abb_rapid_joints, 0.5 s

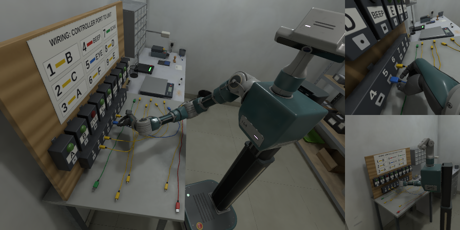R joints 20 31 -26 88 -25 -89 150, 596 -388 858, 73 -30 -62, -38 -93 0, 4, tips 15 33 124, 16 61 125, 6 43 75, -10 41 66, -22 39 60. Torso joints 731. Base. Camera 611 337 1562, -32 -69 -65, -94 30 15
MoveAbsJ [20.4,30.8,-26.1,88.0,-24.5,-89.4,149.9], vmax, fine, tool0;
g_MoveTo 3.9;
Set_thumb [15.2,33.3,124.3];
Set_index [15.5,61.3,125.5];
Set_middle [6.3,43.2,74.5];
Set_ring [-10.0,40.6,66.3];
Set_little [-21.7,38.7,59.6];
Set_torso [731.4];
Set_base [0.0,0.0,0.0];

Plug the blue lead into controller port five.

MoveAbsJ [21.1,30.5,-26.1,87.0,-24.6,-89.0,149.7], vmax, fine, tool0;
g_MoveTo 0.0;
Set_thumb [16.6,52.2,118.4];
Set_index [18.4,41.9,119.5];
Set_middle [6.3,43.2,71.5];
Set_ring [-10.0,40.6,63.3];
Set_little [-20.7,39.7,57.6];
Set_base [0.2,0.0,0.0];
